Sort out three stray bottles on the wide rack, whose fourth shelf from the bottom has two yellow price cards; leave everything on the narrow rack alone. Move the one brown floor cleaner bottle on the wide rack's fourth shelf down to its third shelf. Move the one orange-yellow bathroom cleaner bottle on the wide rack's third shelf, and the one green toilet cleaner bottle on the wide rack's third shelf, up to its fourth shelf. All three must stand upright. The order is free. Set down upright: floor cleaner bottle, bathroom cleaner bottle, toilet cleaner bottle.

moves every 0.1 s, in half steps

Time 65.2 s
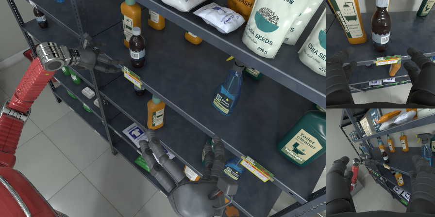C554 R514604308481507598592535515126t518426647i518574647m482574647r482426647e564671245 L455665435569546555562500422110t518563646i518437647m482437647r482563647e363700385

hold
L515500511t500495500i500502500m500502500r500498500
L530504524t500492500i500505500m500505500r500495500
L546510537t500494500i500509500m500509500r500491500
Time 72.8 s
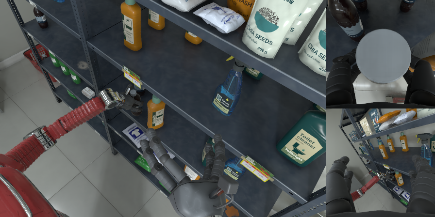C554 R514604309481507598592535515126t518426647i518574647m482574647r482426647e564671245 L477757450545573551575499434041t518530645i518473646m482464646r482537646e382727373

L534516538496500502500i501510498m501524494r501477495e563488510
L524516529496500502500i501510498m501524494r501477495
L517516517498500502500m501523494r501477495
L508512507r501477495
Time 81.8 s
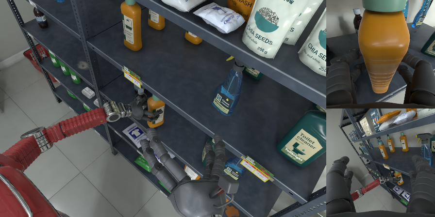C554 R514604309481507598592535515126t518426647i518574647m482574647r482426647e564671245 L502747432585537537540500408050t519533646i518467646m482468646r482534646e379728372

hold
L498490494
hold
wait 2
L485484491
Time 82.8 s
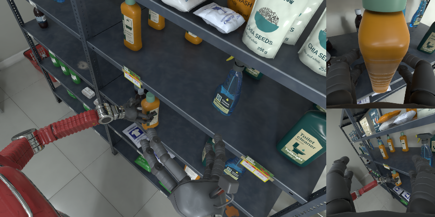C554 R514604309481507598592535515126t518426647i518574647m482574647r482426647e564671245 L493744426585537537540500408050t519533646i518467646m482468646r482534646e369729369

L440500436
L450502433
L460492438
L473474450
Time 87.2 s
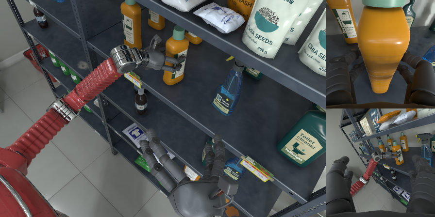C554 R514604309481507598592535515126t518426647i518574647m482574647r482426647e564671245 L519660433578536551555500416056t519536647i518464647m482465647r482536647e413692387

R502506504t500504500i500496500m500496500r500504500 L490498493t500505500i500496500m500496500r500504500
R509520509498500498500t500507500i500493500m500493500r500507500 L475496484t500507500i500491500m500490499r500507500
R515536517496502496500t500509500i500490500m500490500r500510500 L458494471t500510500i500489500m500488500r500510500
R519550523496502496500t500510500i500490500m500490500r500510500 L443492462t500510500i500489500m500489500r500511500
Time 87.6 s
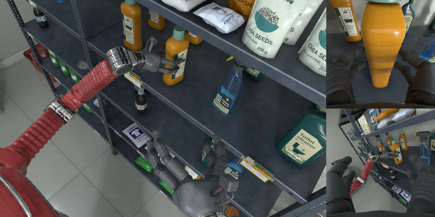C554 R516609311482509598593534514116t518434647i518566647m482566647r482434647e564676244 L514660430578536551555500416071t519543647i518457647m482457647r482543647e409694388

R526568528494502494500t500508500i500490500m500490500r500510500 L429486452t500511500i500489500m500490500r500511500e452518505
R530580534494502494500t500506500i500491500m500491500r500509500 L418480445t500511500i500489500m500490500r500511500
R534586538492502495500t500505500i500496500m500496500r500504500 L422478447t500511500i500489500m500489500r500511500
R532588538492502493500t500504500i500500499m500500499r500500499e485574481 L431478454t500511500i500489500m500488500r500511500
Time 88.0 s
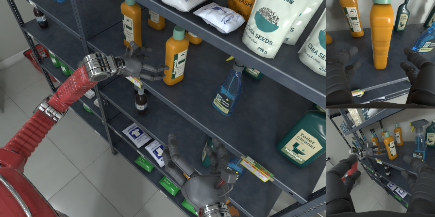C554 R523627319483515597594531512096t518443647i518555647m482555647r482445647e563691240 L498656419578535551555500417099t519558647i518443647m482444647r482557647e397697389

R532590538492504493500t500506501i500484500m500484500r500516500e483572477 L446482463t500512500i500489500m500489500r500511500
R532592538492504493500t500497500i500499500m500499500r500501500e480566475 L458484473t500510500i500489500m500489500r500511500
R534592536492504493500t500499499i500501500m500501500r500499500e478560473 L477490483t500507501i500490500m500490500r500510500
R534592534492504493500t500500499e478556471 L492494493t500505500
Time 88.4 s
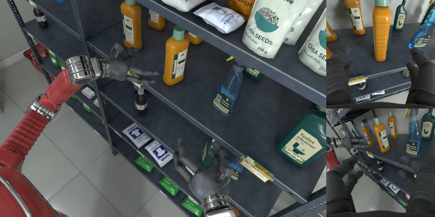C554 R531648327487521597596526507091t518444647i518551647m482551647r482449647e558706235 L489654413578536551555500416126t519572647i518428647m482429647r482572647e391696390

R534594532492504493500e476552469 Lr500502500
R534596530492504495500e474550470
R532594528492504495500e474546472
R532596526492506493500e474542472
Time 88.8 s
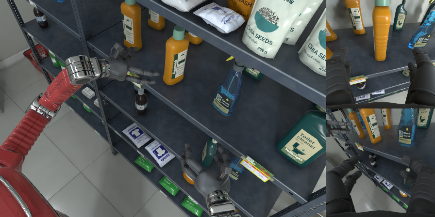C554 R539669335490528595597522503090t518446647i518553647m482553647r482447647e553717228 L488654413578536551555500416126t519574647i518426647m482426647r482574647e391696390

R532598524494506492500e472542472
R532598524494504492500e472538474
R529596522494504492500e473534478
R529596520494504494500e473532480
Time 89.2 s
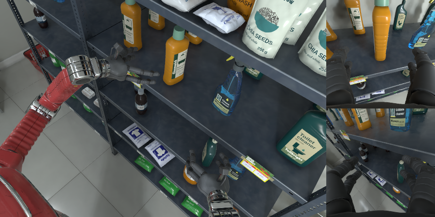C554 R546692340495533594599516499090t518446647i518553647m482553647r482447647e547725222 L489654413578536551555500416126t519574647i518426647m482426647r482574647e391696390

R529598520494506494500
R529600520494506492500
R527600518494506492500
R529600516494506492500
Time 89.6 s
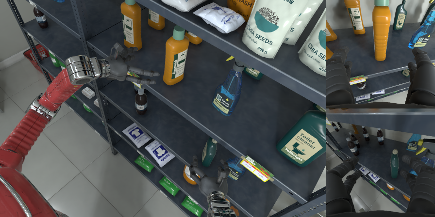C554 R553715345501538592599511495090t518446647i518553647m482553647r482447647e541731219 L489654413578536551555500416126t519574647i518426647m482426647r482574647e391696390

R529598514496506492500
R527600514496506492500e472526500
R525598514496506492500e470526506
R525598514494506492500
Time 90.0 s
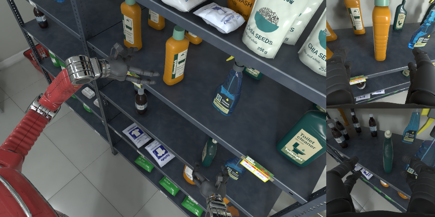C554 R559738348507541591599505490090t518446647i518553647m482553647r482447647e535737219 L489654413578536551555500416126t519574647i518426647m482426647r482574647e391696390

R523588511496506494500
R519574509496506494500 L498498498
R514562505496506496500
R510544505498504496500
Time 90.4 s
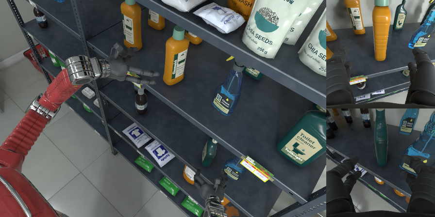C554 R564756351512544589599501486090t518446647i518553647m482553647r482447647e532740221 L488654413578536551555500416126t519574647i518426647m482426647r482574647e391696390

R506524502
hold
R498498498
hold
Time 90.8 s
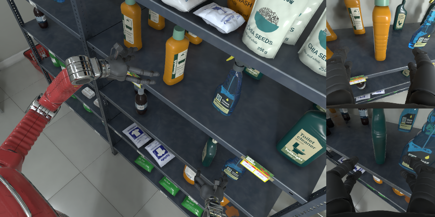C554 R565759351513544589599500485090t518446647i518553647m482553647r482447647e531740221 L488654413578536551555500416126t519574647i518426647m482426647r482574647e391696390

hold
hold
hold
R500494498 L498500500
hold
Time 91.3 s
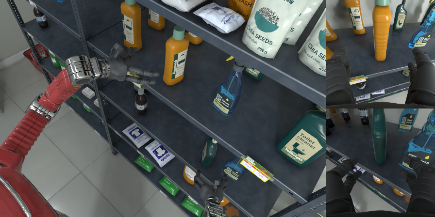C554 R565759351513544589599500485090t518446647i518553647m482553647r482447647e531740221 L488654413578536551555500416126t519574647i518426647m482426647r482574647e391696390

hold
hold
R501500518500502500500t500506500i500498500m500498500r500502500
R503504540t500507500i500496500m500496500r500504500
R502508560500502500500i500496500m500496500r500505500
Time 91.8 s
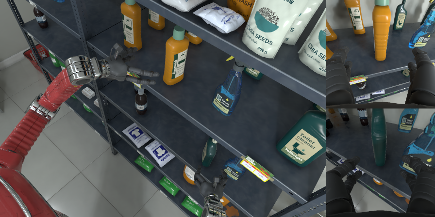C554 R565759355514544589599500484084t518451647i518551647m482551647r482449647e531740225 L488654413578536551555500416126t519574647i518426647m482426647r482574647e391696390

R505512574i500496500m500496500r500504500
R507512576500502500500t500505500i500488500m500488500r500512500
R507510576t500497500i500499500m500499500r500501500
R508506566t500499500i500501500m500501500r500499500
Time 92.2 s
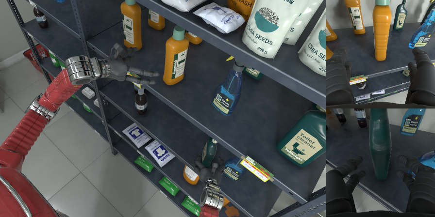C554 R567763372515544588599500483073t518455647i518543647m482543647r482457647e530739243 L488654413578536551555500416126t519574647i518426647m482426647r482574647e391696390

R507506552e492488559
R504502536e491492543
R502500524e496494528
R501498512e499496514
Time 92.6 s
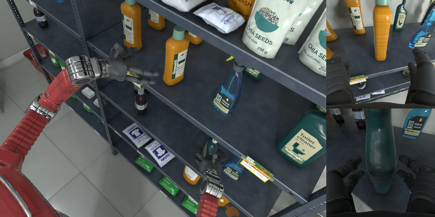C554 R568764381515544588599500483077t518453647i518547647m482547647r482454647e529736253 L488654413578536551555500416126t519574647i518426647m482426647r482574647e391696390

R500498502e500498502
hold
hold
R498496500t500502500i500499500m500499500r500501500
